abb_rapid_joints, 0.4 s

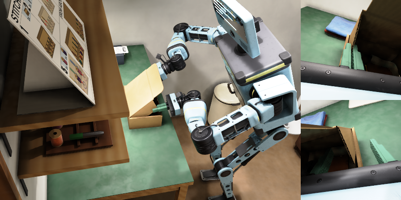R joints 92 52 -81 131 11 -78 85, 549 -192 126, 87 4 -49, 1 -100 -5, 85. L joints 98 19 -101 119 -12 -104 102, 530 39 120, 98 4 -20, 6 -100 5, 2. Torso joints 393. Base. Camera 783 1159 1255, -15 -72 -68, -99 15 5
T_ROB_R: MoveAbsJ [92.2,51.6,-81.3,131.0,10.6,-78.0,85.0], vmax, fine, tool0;
T_ROB_R: g_MoveTo 85.4;
T_ROB_L: MoveAbsJ [97.6,18.9,-101.3,118.6,-11.8,-103.9,102.2], vmax, fine, tool0;
T_ROB_L: g_MoveTo 2.4;
Set_torso [393.1];
Set_base [0.0,0.0,0.0];

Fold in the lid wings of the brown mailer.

T_ROB_R: MoveAbsJ [95.2,58.7,-79.4,139.2,19.6,-76.5,77.8], vmax, fine, tool0;
T_ROB_L: MoveAbsJ [97.5,19.0,-101.1,118.4,-11.1,-103.9,102.1], vmax, fine, tool0;
T_ROB_L: g_MoveTo 0.0;
Set_base [0.2,-0.1,0.0];
